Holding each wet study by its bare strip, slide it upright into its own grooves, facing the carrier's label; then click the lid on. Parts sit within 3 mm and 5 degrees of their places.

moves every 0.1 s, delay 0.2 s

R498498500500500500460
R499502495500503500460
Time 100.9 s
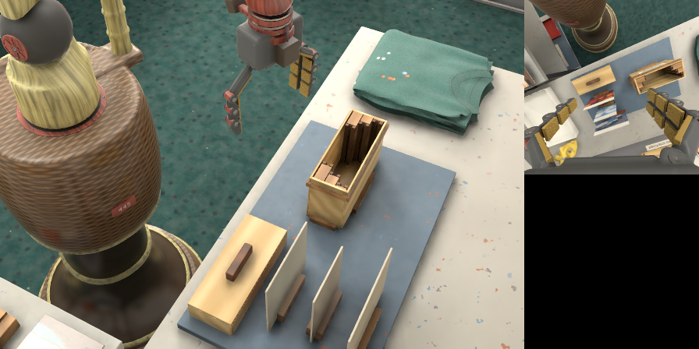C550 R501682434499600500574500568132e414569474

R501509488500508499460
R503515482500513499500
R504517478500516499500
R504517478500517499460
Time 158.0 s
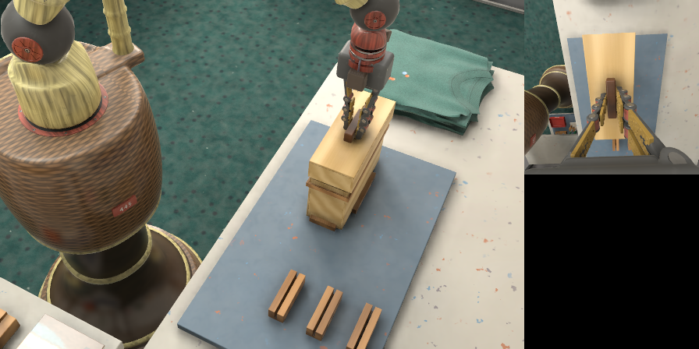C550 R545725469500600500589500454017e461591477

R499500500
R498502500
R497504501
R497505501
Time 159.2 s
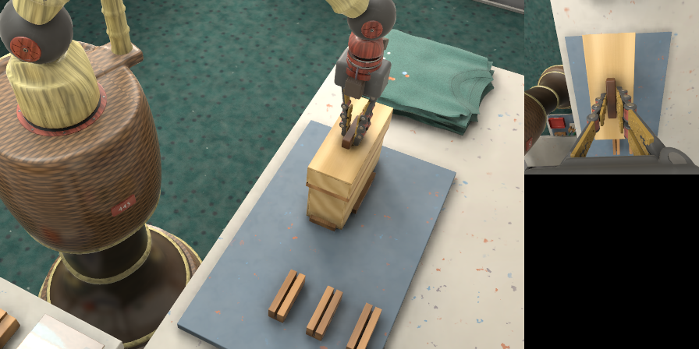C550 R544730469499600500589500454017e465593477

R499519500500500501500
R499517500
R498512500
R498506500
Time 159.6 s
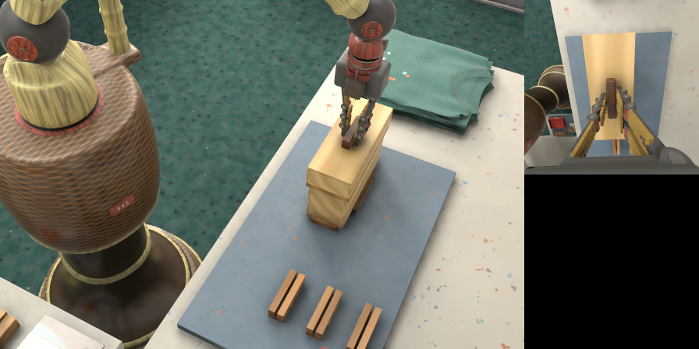C550 R544730469499600500589501454017e465594477

R498501500
R498497500
R498496500
R498495501
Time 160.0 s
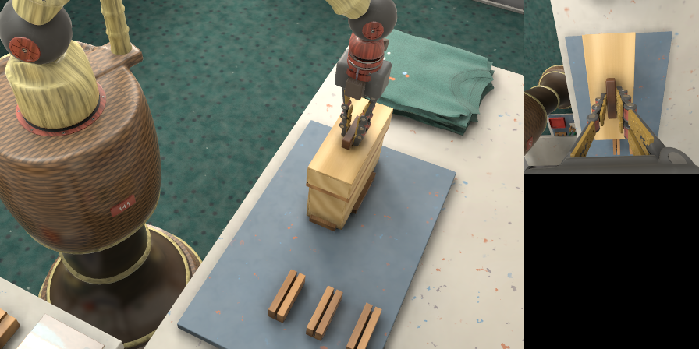C550 R544730469499600500589501454017e464593477

Re504497500
hold
R498495500
hold
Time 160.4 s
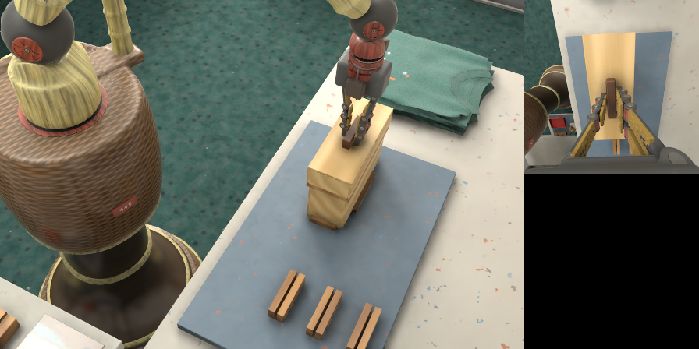C550 R544730469499600500589501454017e464592477

R498496500500500500533
R498497500
R498498500
hold
R499496500
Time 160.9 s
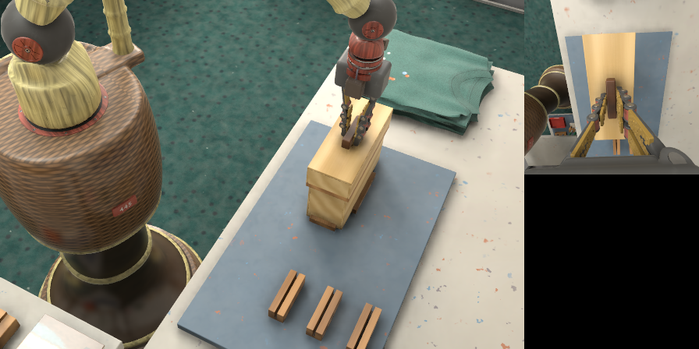C550 R544730469499600500589501454017e464592477

R499487500
R498474500
R498456500
R497446500
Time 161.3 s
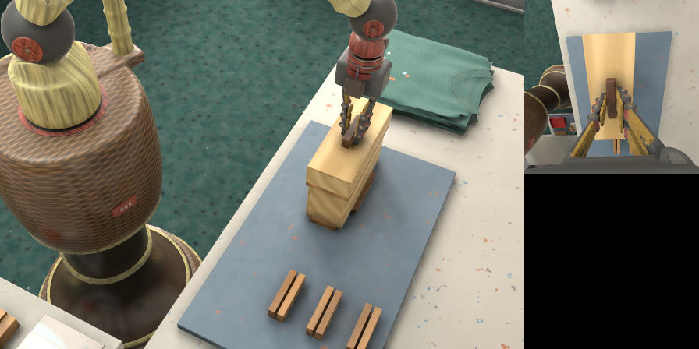C550 R544727469498600500589501454018e462591477

R497445500
R499450500
R500460500
R499473500
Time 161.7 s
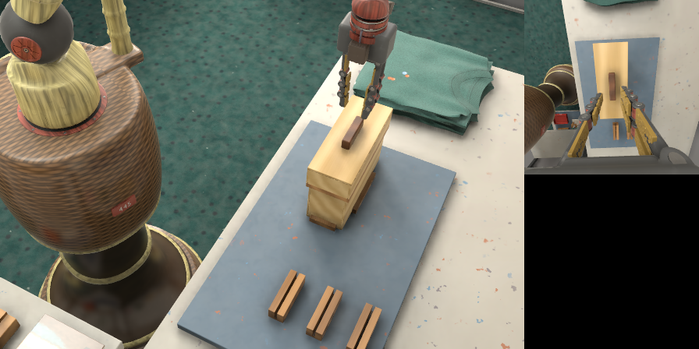C550 R544705469499600500589500454046e453583478

R498486500
hold
hold
hold
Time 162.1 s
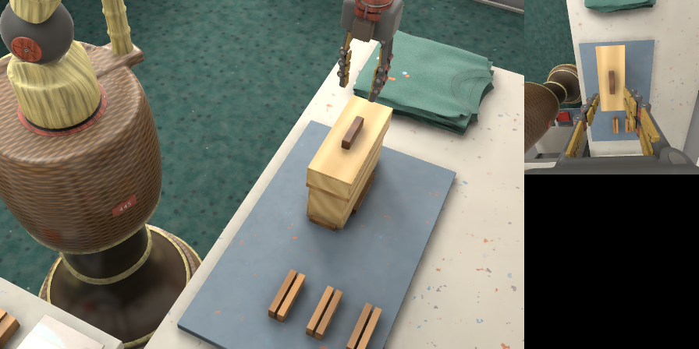C550 R544697469499600500589501454050e450581478

hold
hold
R497498501
hold
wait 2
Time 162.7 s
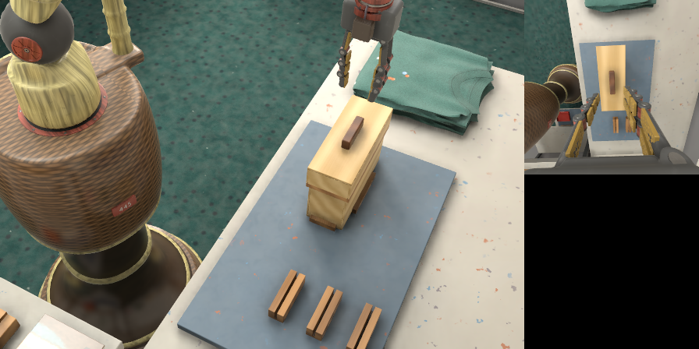C550 R544698469499600500589501454050e450581478

hold
hold
hold
hold
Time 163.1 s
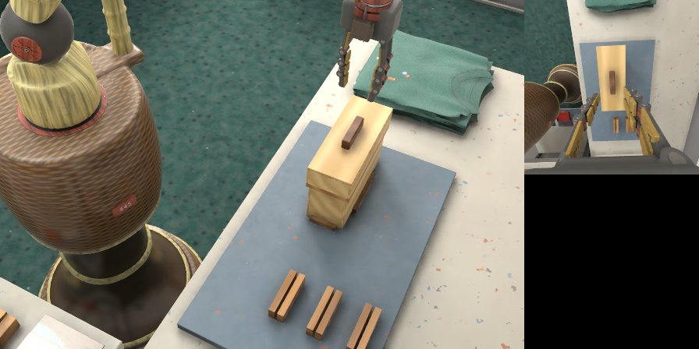C550 R544698469499600500589501454050e450581478

hold
hold
hold
hold
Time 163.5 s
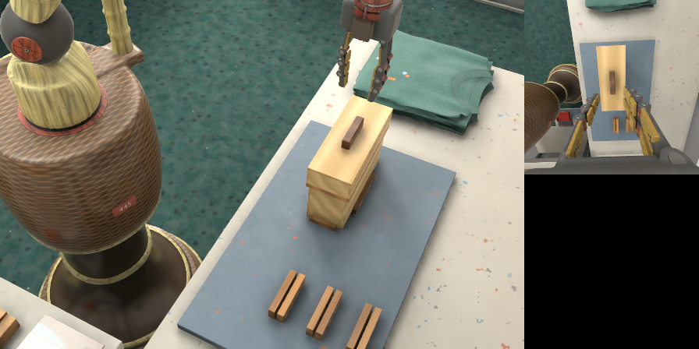C550 R544698469499600500589501454050e450581478

done
